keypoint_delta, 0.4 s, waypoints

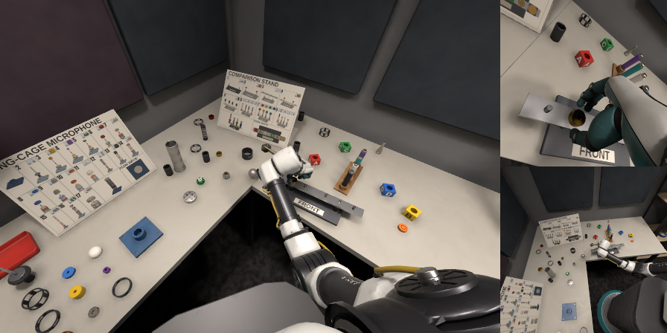R 174 648 512, 0 100 0, 69 0 72, 36, tips 15 21 124, 24 71 125, 6 72 125, -10 41 62, -22 40 57. Base. Head -18 48. Camera 736, 0 75 67, 100 0 0

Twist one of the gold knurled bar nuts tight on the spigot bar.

R500500499548500483451500522t500499500i500500500m500500500r500500503l501499503 B500500500
